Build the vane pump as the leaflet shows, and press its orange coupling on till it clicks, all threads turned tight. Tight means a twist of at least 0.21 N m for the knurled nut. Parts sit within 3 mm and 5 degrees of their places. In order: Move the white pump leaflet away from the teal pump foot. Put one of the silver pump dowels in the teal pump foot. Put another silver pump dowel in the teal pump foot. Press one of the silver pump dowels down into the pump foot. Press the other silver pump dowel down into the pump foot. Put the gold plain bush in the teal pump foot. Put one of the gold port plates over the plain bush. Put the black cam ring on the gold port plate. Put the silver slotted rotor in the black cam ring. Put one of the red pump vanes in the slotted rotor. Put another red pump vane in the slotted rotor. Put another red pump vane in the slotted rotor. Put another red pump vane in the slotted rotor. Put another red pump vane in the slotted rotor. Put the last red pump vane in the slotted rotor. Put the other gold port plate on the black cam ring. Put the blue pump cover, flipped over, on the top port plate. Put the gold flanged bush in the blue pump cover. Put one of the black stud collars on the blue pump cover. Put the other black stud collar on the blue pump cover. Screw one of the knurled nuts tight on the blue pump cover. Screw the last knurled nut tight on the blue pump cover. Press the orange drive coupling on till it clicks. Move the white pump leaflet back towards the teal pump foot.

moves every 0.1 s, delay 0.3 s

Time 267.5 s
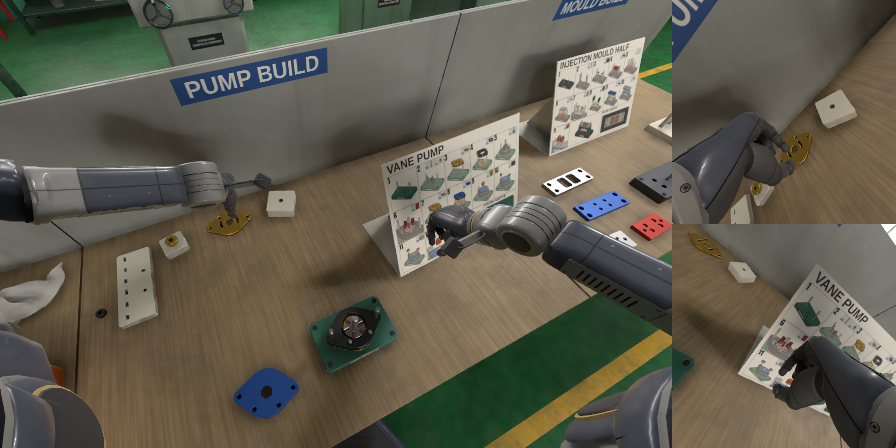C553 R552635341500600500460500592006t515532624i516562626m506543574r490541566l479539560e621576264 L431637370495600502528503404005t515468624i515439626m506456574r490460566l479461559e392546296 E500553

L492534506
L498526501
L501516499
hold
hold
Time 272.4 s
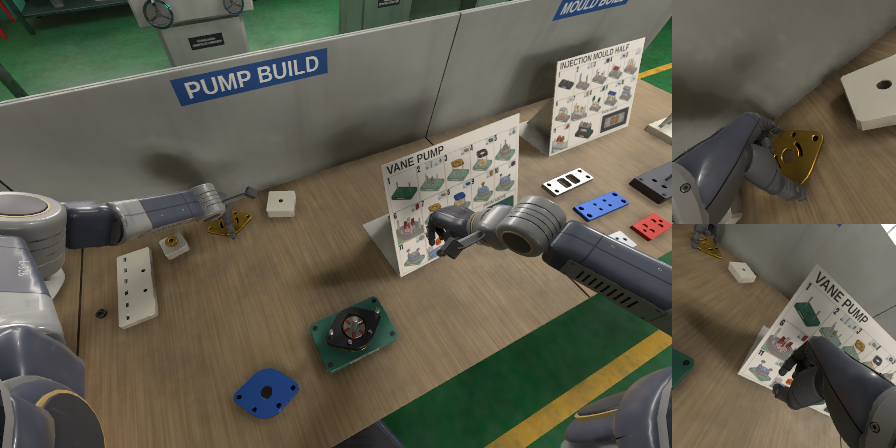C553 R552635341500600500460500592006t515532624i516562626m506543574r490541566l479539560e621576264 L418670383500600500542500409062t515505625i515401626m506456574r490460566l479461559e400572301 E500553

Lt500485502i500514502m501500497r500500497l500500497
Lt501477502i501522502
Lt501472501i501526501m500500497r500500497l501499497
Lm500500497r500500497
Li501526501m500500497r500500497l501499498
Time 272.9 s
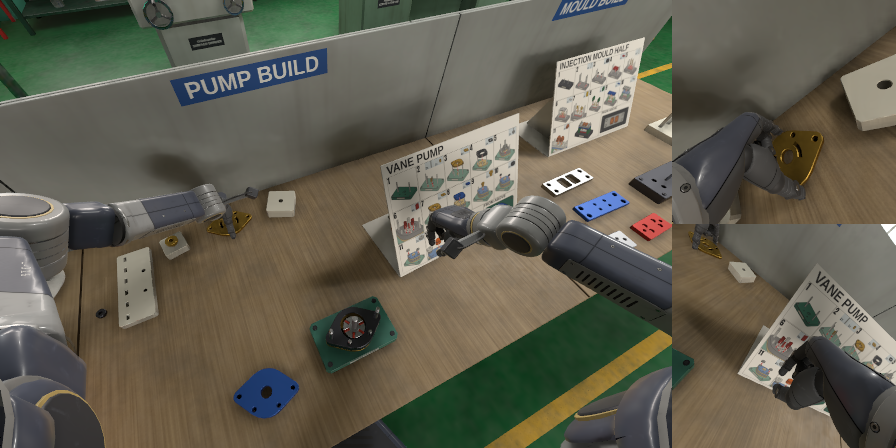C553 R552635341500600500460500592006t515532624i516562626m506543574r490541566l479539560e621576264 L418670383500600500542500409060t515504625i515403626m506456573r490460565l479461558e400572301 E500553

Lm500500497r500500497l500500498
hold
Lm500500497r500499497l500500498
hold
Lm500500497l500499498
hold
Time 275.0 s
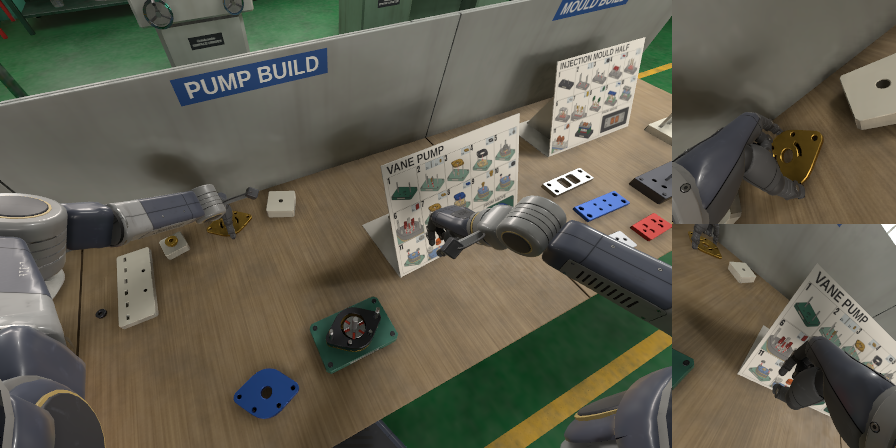C553 R552635341500600500460500592006t515532624i516562626m506543574r490541566l479539560e621576264 L419670382500600500542500409059t515503625i515402626m506455563r490457556l478458551e400572301 E500553

Lt501488502i501513502
Lt501478502i501523502m500499500r500501500l501500500
Lt501473501i501527502m500500497r500499498l500499498
Lm500500497r500499497
Lm500500497l500499498
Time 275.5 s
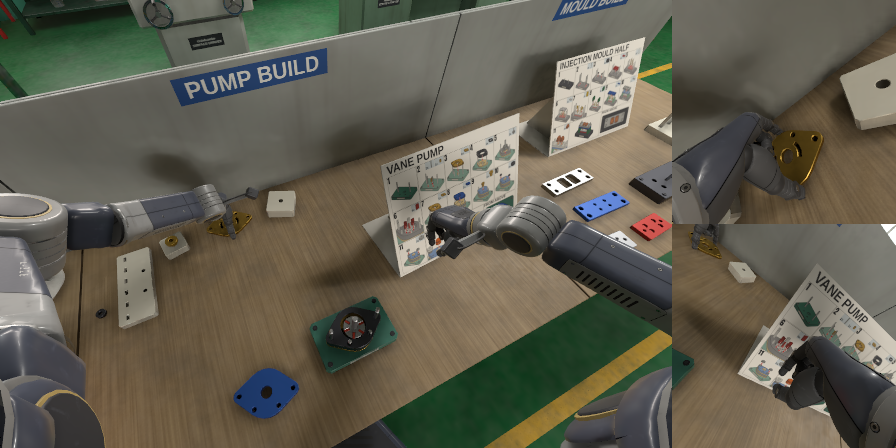C553 R552635341500600500460500592006t515532624i516562626m506543574r490541566l479539560e621576264 L419670382500600500542500409059t514504625i515403626m506456568r490458560l479460554e400572301 E500553

Lr500499498l500499498
Lm500499498
hold
hold
hold
hold
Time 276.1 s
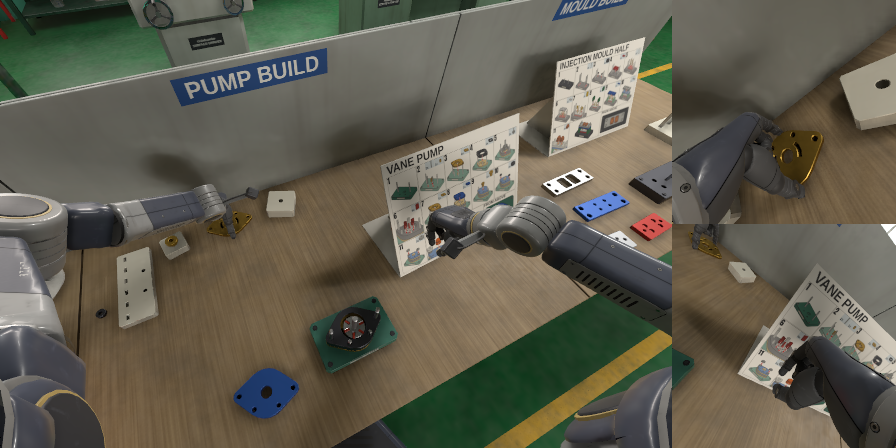C553 R552635341500600500460500592006t515532624i516562626m506543574r490541566l479539560e621576264 L419670382500600500542500409058t514502625i515404626m506455563r490457557l478458551e400572301 E500553

hold
L500499498
L500498498
L499497499
L499494499
L500492499
L500490500
L500489499
L499487499
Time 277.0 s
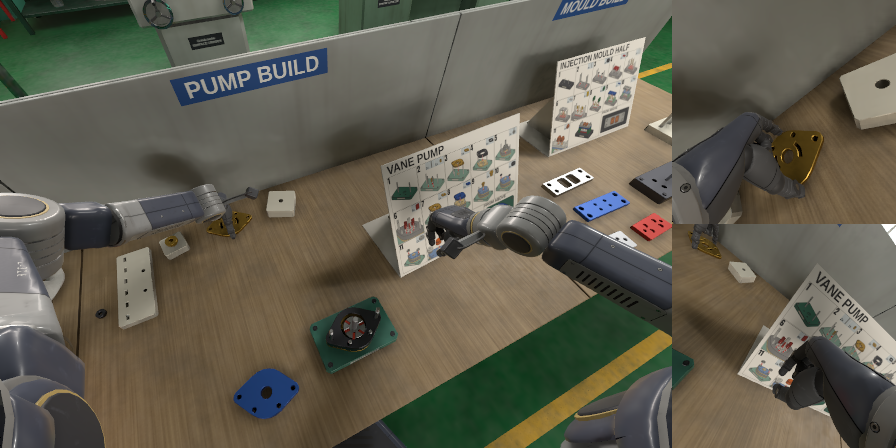C553 R552635341500600500460500592006t515532624i516562626m506543574r490541566l479539560e621576264 L419669382500600500542500409058t515502625i515404626m506455563r490457556l478458551e400572300 E500553

L500487499
L501489499
L501492499
L500495499
hold
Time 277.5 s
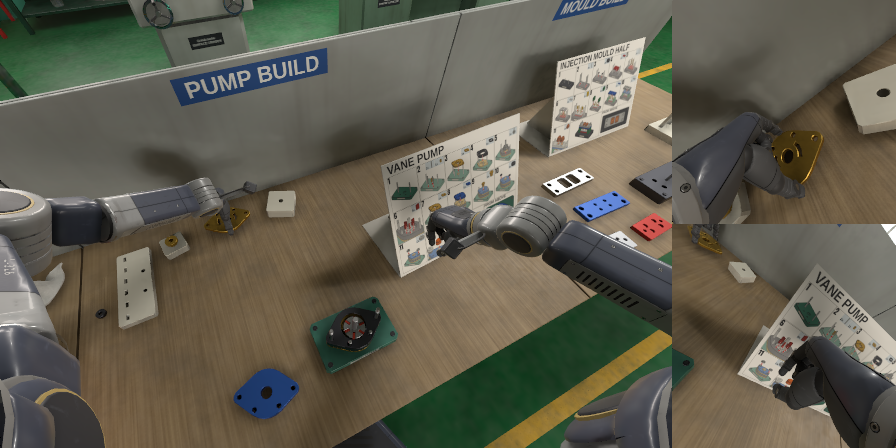C553 R552635341500600500460500592006t515532624i516562626m506543574r490541566l479539560e621576263 L419664382500600500542500409058t515502625i515404626m506455563r490457556l478458551e398569300 E500553

hold
L500492499
L500487498
L500482498
L500478499
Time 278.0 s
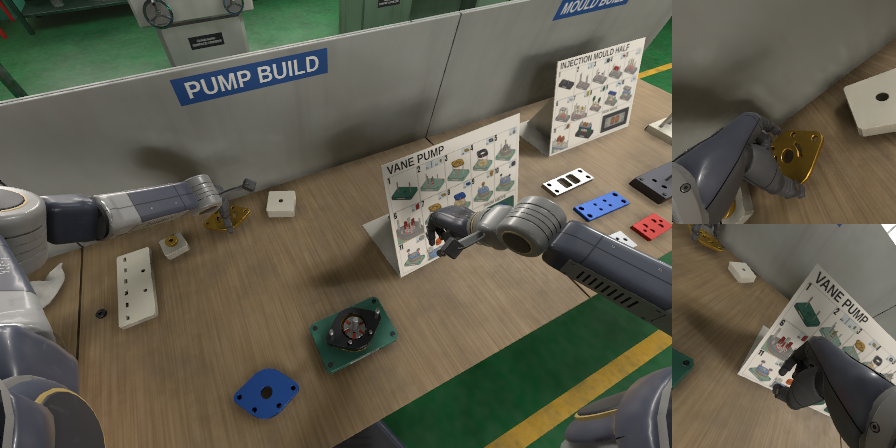C553 R552635341500600500460500592006t515532624i516562626m506543574r490541566l479539560e621576263 L419663382500600500542500409058t515502625i515404626m506455563r490457556l478458551e398568300 E500553

L500473499
L501468499e496480499
Re499501502 L500464498e496477498
Re499501502 L500459498e495476496
L502456497500501500500e496474496
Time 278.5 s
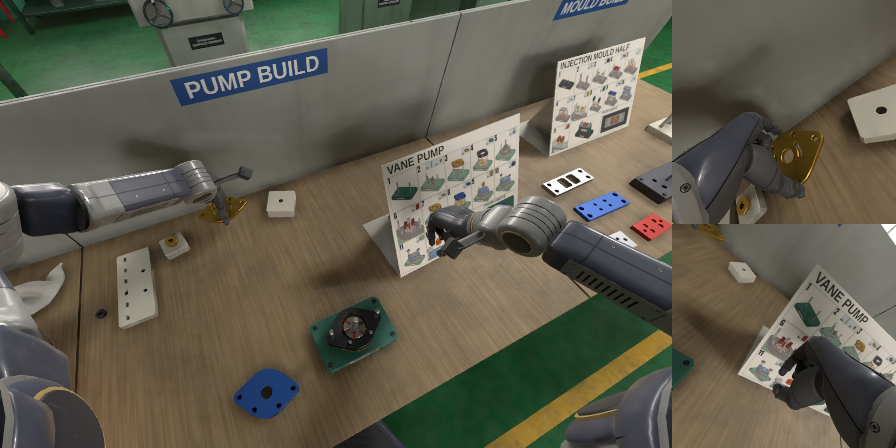C553 R552635341500600500460500592006t515532624i516562626m506543574r490541566l479539560e621576263 L419653382500600500542500409058t515502625i515404626m506455563r490457556l478458551e395562298 E500553

L505457495500503500500e495474493
L511467488500508500500e493479490
L517478482500513500500e492485489
L520489479500515500500e492490489
L519496479501515500500e493496491
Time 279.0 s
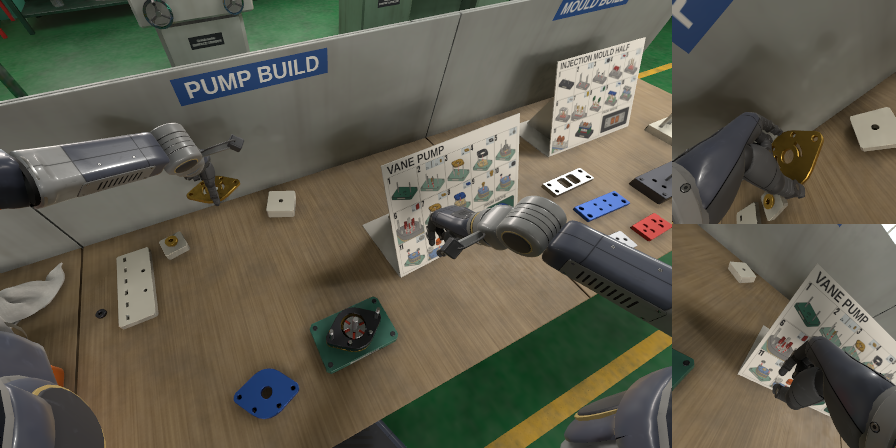C553 R552635341500600500460500592006t515532624i516562626m506543574r490541566l479539560e621576263 L420630381500600500539500408058t515502625i515404626m506455563r490457556l478458551e392548295 E500553

L518499480500516500500e494497492
L518498481500516499500e495495492
L516498482500515499500e496496493
L516498483500515500500e496498494
L514498484500516500500e497496495
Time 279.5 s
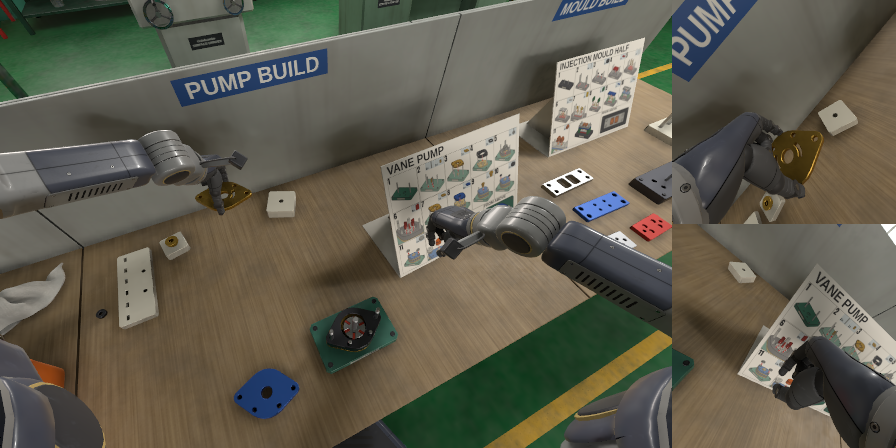C553 R552635341500600500460500592006t515532624i516562626m506543574r490541566l479539560e621576264 L431627370500600501510501401058t515502625i515404626m506455563r490457556l478458551e387543289 E500553

L514498484500516500500e498493495
L513498485500515500500e499493496
L512498485500515499500e499494496
L511498486500516499500e496502495
L510498486500516500500e494509494
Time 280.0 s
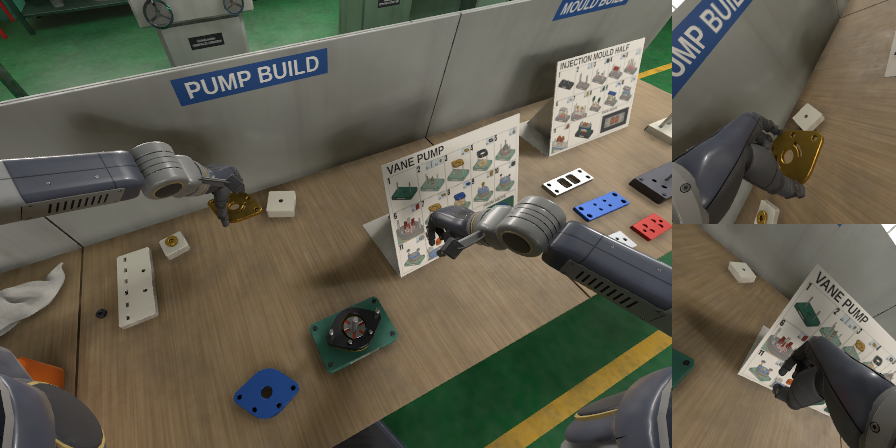C553 R552635341500600500460500592006t515532624i516562626m506543574r490541566l479539560e621576264 L439627362500600501480501402058t515502625i515404626m506455563r490457556l478458551e385540285 E500553

L510498487500515500500e495507495
L510498488500515500500e497506497
L510497488501516500500e497506496
L509498488501516500500e496511496
L508498488500516500500e494516494
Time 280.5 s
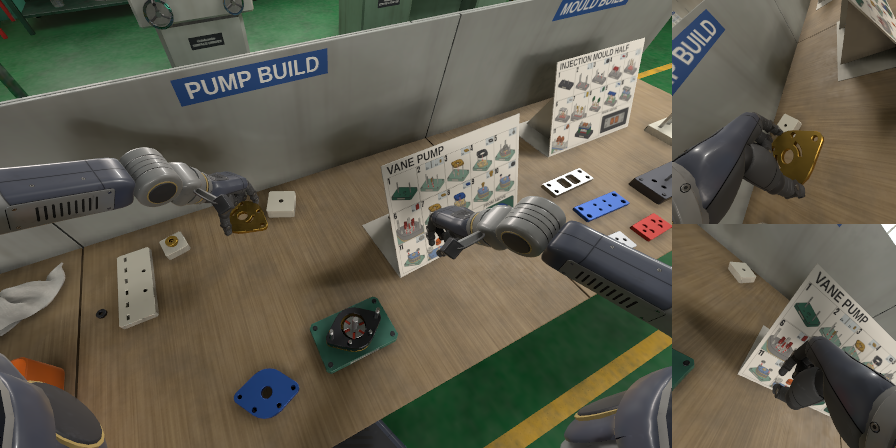C553 R552635341500600500460500592006t515532624i516562626m506543574r490541566l479539560e621576264 L445627355501600500453501412058t515502625i515404626m506455563r490457556l478458551e383542282 E500553

L507498489500516500500e495519495
L506498489500516500500e496519496
L506497490500516500500e497519497
L506498490500516500500e498517498
L505499490500516500500e501515502
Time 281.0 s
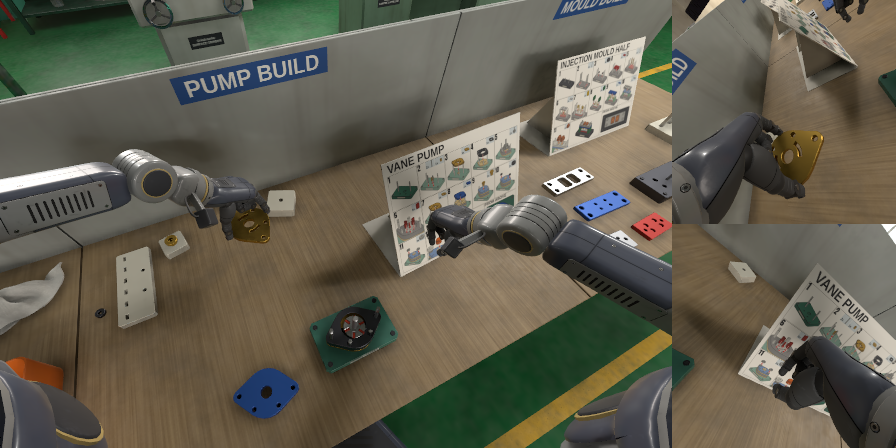C553 R552634341500600500460500592006t515532624i516562626m506543574r490541566l479539560e621576264 L449626350501600501428501430058t515502625i515404626m506455563r490457556l478458551e380547279 E500553

L505498491500516500500e502513503
L505498491500515500500e502512503
L505498491500515500500e502511503
L504498491500516500500e503512504
L504498492500516500500t499474501i502527501r499500499e504508506
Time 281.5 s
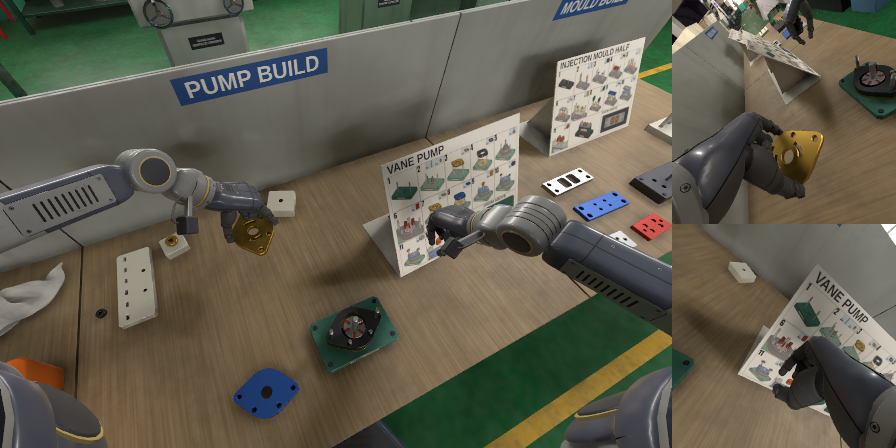C553 R552635341500600500460500592006t515532624i516562626m506543574r490541566l479539560e621576264 L452627345501600500411501455058t515502625i515404626m506455563r490457556l478458551e379557278 E500553

L503502492500515500500e504507506
L503513493500513500500e506512508
L502526494500511500500e507519507
L501535496500507500500t502473501e508523506
L500539498e507522503
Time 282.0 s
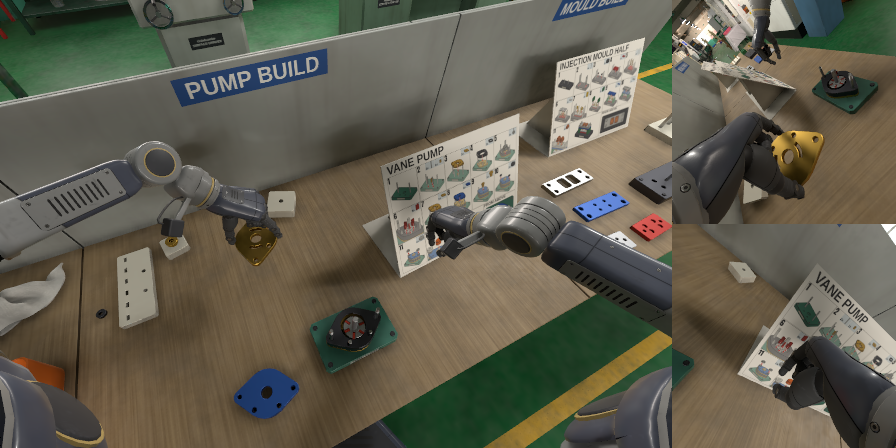C553 R552635341500600500460500592006t515532624i516562626m506543574r490541566l479539560e621576264 L454629341501600500401501483058t513503625i516405627m506455563r489457556l478458551e381562280 E500553

L500539498e507523501
L500535499e508521502
L500530499e508518502
L500526499e507516501
L500521499t503473501i500525501e506513501
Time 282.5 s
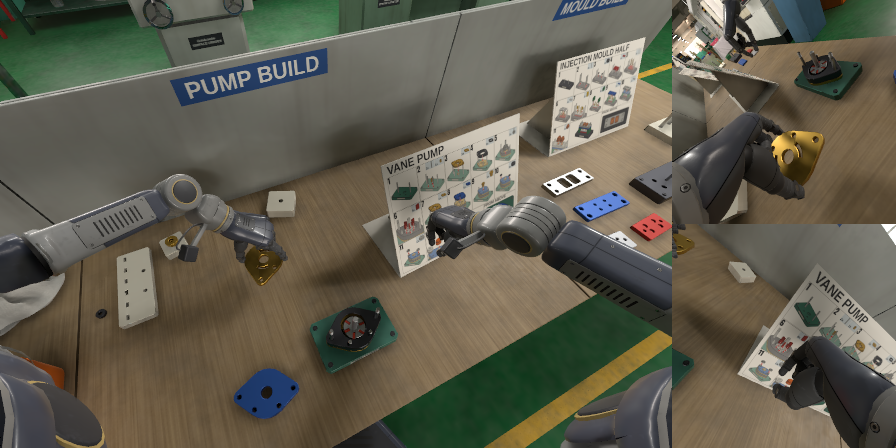C553 R552635341500600500460500592006t515532624i516562626m506543574r490541566l479539560e621576264 L455650340501600499400501491058t514503625i516405627m506455563r489457556l478458551e384574282 E500553

L500516499e506510502
L500510499e504507501
L500506499e503505501
L500502499e502502501
L500499499e501500501
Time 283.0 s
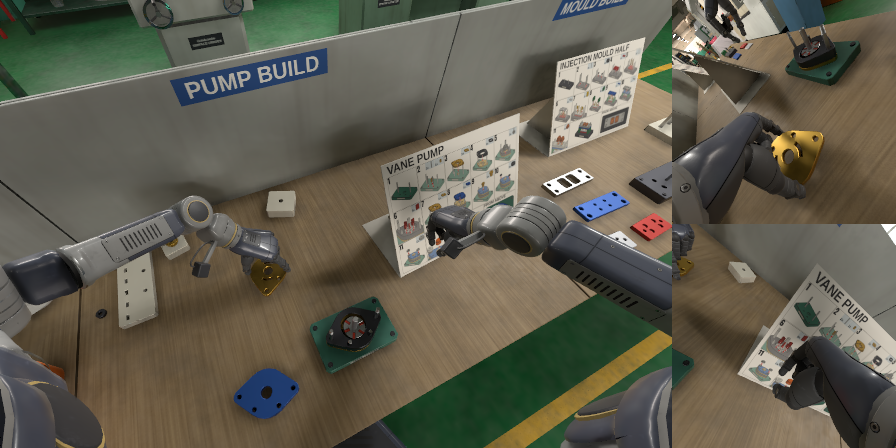C553 R552635341500600500460500592006t515532624i516562626m506543574r490541566l479539560e621576264 L455663340501600500400501491058t515503625i515405627m506455563r489457556l478458551e388583282 E500553

Le501500502
hold
L500498499
L500502499
L500507499
L500509499
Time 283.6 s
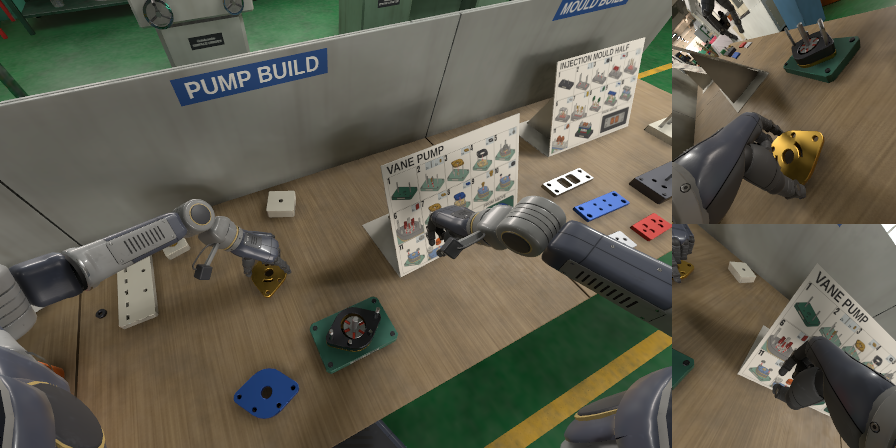C553 R552635341500600500460500592006t515532624i516562626m506543574r490541566l479539560e621576264 L455665340501600500400501491058t516503625i515405626m506455563r489457556l478458551e389584282 E500553

L499508499
L500504499
hold
Lt500473501
hold
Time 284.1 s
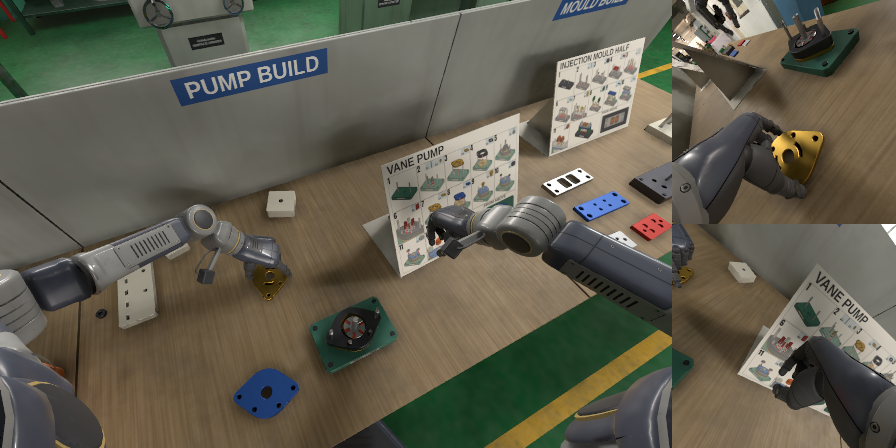C553 R552635341500600500460500592006t515532624i516562626m506543574r490541566l479539560e621576264 L455669340501600500400501491058t516503625i515405627m506455563r489457556l478458551e390587282 E500553

R500498499t500496500i499503500 L500500499t500479501i501519501
R499489499t500488500i499512500 Lt500493501i500506501
R496479499500498500500t500480500i499519500 Lt500501500i500499500
R484477499500494500500t500476500i500524500
R469481500500489500500t500474500i500525500e495487527
R455494501500484500500i500517499e488495537
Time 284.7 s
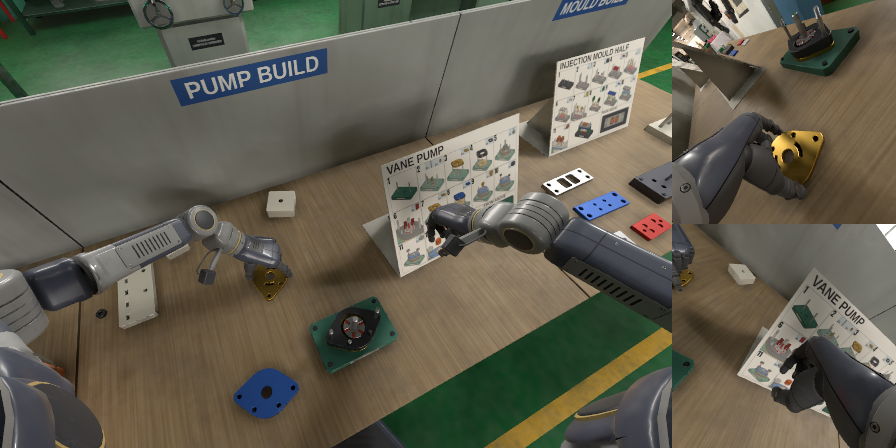C553 R552633341500600500460500592012t515528624i515566626m506544574r490541566l479539560e621575264 L455670340501600500400501491059t515504625i515404626m506455563r489457556l478458551e390587282 E500553

R445508501500480500500e480505543 L499498500
R439515500500478500500e474509546 L498488500500499500500
R439516500501477500500e469509545 L495477502500497500500e491485500
R439516500501477501500e465508543 L486471507500491500500m500501502r500501502l500501501e487480496
R439515500501478501500e460508541 L477468512500484500500t500501500i500498500m500502506r500502504l501502503e484479490
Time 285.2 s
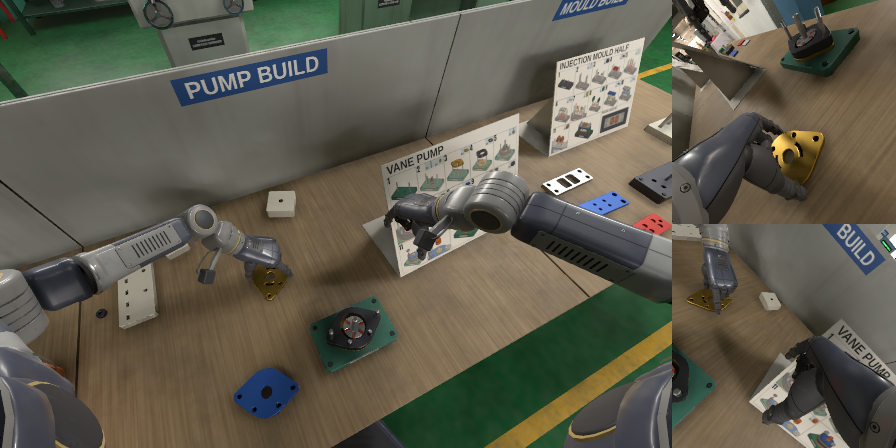C553 R530629342500600499435500576061t515495625i515598625m506544574r490541566l479539560e616572280 L455669340501600500400501491062t515505625i515403626m506455563r489457556l478458551e390587282 E500553

R439515500500478500500e455508538 L468466518500477500500t500502499i500497499m500502507r500501503l501502506e483478486
R439515501500478500500e451509534 L462465522500473500500i500497499m500501507r500501506l500501504e484475486
R439515501501478501500e447510529 L461466523500472500500m500500505l500500502e486474488
R440516500501478501500e444512524 L463468521500473500500r500501505l500500502e489474490
R443515501501478501500e442513518 L468472519500477501500i500496499r500500502
